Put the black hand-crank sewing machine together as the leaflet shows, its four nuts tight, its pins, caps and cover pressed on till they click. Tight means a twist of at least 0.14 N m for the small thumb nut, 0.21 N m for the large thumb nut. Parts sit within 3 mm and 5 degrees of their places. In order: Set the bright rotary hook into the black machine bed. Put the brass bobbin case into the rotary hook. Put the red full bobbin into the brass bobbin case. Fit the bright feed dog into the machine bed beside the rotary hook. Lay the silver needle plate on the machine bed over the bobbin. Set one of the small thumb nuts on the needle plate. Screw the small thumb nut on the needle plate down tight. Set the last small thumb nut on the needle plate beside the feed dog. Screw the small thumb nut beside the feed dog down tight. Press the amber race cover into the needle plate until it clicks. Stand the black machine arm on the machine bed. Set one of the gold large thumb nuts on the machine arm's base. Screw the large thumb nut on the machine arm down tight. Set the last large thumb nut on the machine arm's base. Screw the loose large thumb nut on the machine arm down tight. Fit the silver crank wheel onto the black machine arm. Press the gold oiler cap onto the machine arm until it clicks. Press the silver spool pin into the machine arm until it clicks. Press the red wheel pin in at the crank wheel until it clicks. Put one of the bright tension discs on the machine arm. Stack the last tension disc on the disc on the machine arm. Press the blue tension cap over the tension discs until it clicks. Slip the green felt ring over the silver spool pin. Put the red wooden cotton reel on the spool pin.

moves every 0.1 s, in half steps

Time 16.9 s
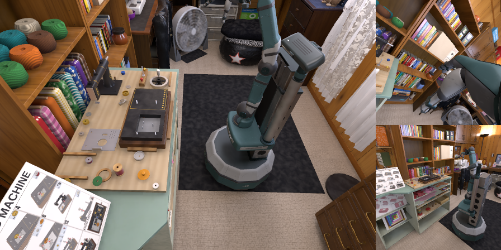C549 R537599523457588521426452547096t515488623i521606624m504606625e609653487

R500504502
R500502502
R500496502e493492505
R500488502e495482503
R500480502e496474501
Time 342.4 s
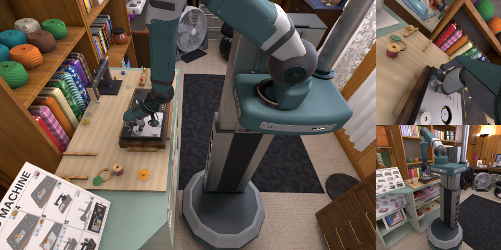C549 R452660385498600500402498519000t505537624i526558626m506545569e498522383

Rt512511496i494488495
Rt512512496
Rt512513495i496486494
Rt512515495i497485495
hold
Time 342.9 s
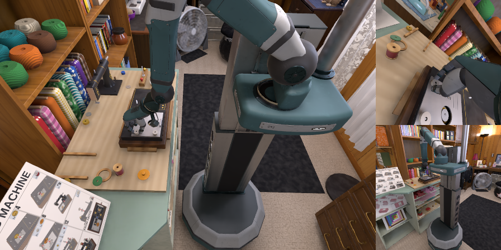C549 R452660384498600500402498519006t513533624i517563626m506545569e498522383

hold
Rt502497499i498501499
Rt501494499i498504499
Rt499495499i499503499
Rt494497500i505501500
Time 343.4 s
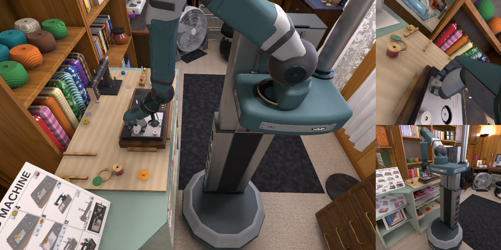C549 R452660384498600500402498519012t516528623i515566625m506545569e498522383

Rt488502500i511497500
Rt486506500i514494500
Rt490508500i510492499
Rt499510500i502491499
Rt507513499i495487497
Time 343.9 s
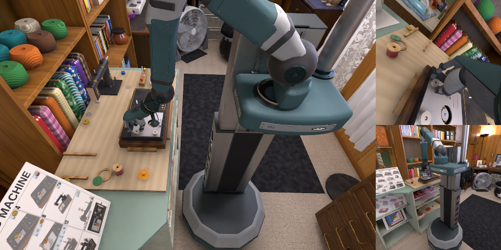C549 R452660385498600500402498519000t502537624i529558625m506545569e498522383

Rt511514498i492485496
Rt513509499i494488496
hold
Rt512509497i495489495
Rt512510496i494488494
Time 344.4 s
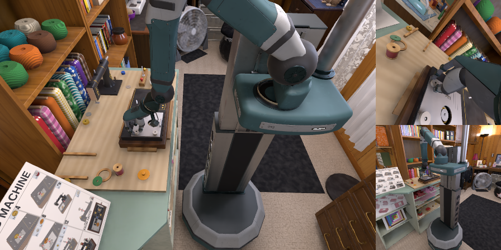C549 R452660385498600500402498519001t506536624i525559626m506545569e499522383

Rt513511495
Rt512513495i495486494
Rt511514495i496485494
Rt510515495
hold
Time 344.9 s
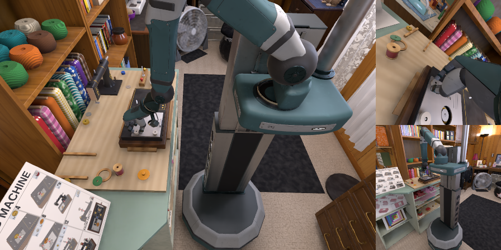C549 R452660384498600500402498519006t514533624i516563626m506545569e498522383

Rt503499500i499500500
Rt501495500i499503500
Ri499504500
Rt496496499i503502499
Rt490500500i509499500
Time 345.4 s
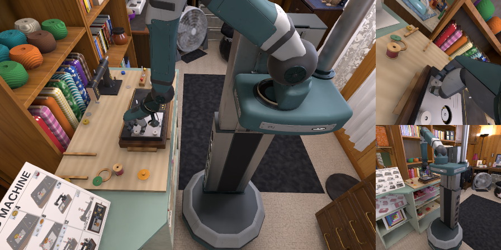C549 R452660384498600500402498519012t516528624i515566626m506545569e498522383

Rt486504500i513495500
Rt487507500i512493500
R503502520t495509500i505492499
Rt504512499i497489498
Rt511515498i493485496
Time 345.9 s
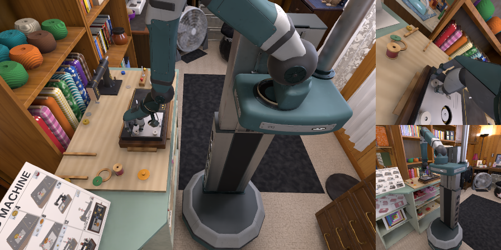C549 R452660384498600500402498519000t503537624i528558625m506545569e498522383

Rt513509498i494488496
hold
Rt512509497i495489495
Rt512511497i495488495
Rt512512496i494488494
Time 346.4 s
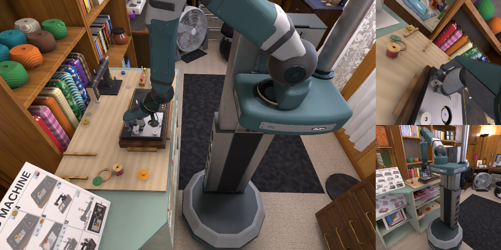C549 R452660384498600500402498519002t507535624i524559626m506545569e498522383

Rt512513495
Rt512514495i495486494
Rt511515495
Rt510515495i498484495
Rt504499500i497500500
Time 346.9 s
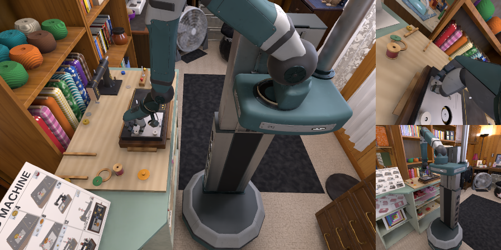C549 R452661384498600500402498519006t513533624i517563626m506545569e498522383

Rt503497500i498502500
Rt502495499i499503499
Rt499496499i501502499
Rt493498500i506500500
Rt487502500i511497500
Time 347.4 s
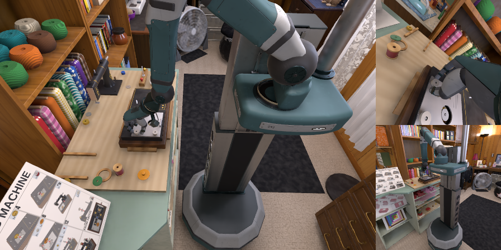C549 R452660384498600500402498519013t512528624i519566626m506545569e498522383

Rt486506500i513494500
Rt491508500i508493500
Rt501511499i501490498
Rt509514498i495486496
Rt512515498i493485495
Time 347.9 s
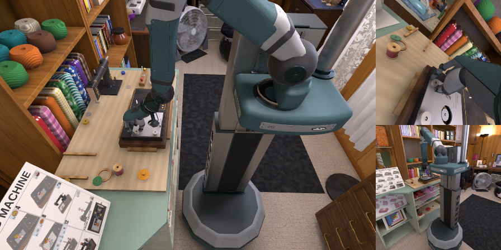C549 R452661384498600500402498519000t504537624i528557625m506545569e498522383

Rt512509499i494489496
Rt512509498i494489496
Ri494489495
Rt512511496i494488495
Rt512512495
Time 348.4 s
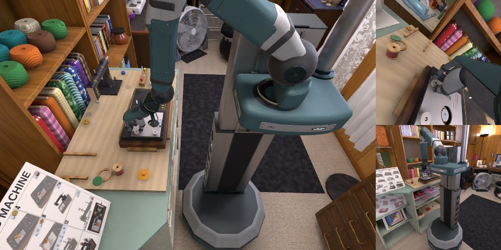C549 R452660384498600500402498519002t507535624i523560626m506545569e498522383

Rt512513495i495486494
Rt512514494
hold
Ri500484495
Rt502498500i499501500
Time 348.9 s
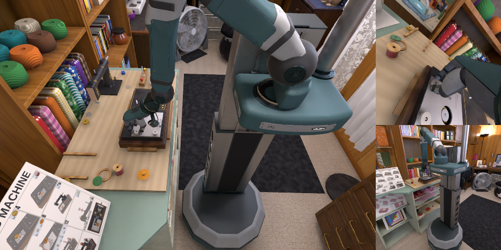C549 R452661384498600500402498519006t516533624i515563626m506545569e498522383

Rt501495500i499504500
Rt500495500
Rt495497500i504502499
Rt489501500i510498499
Rt485505500i513495500
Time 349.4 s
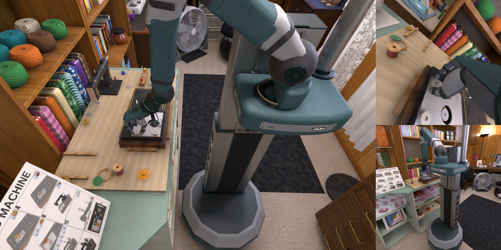C549 R452660384498600500402498519012t509529624i522566625m506545569e498522383

Rt488507500i510493500
Rt497509500i504491499
Rt506513499i496487497
Rt511515498i493485496
Rt513509499i494488497
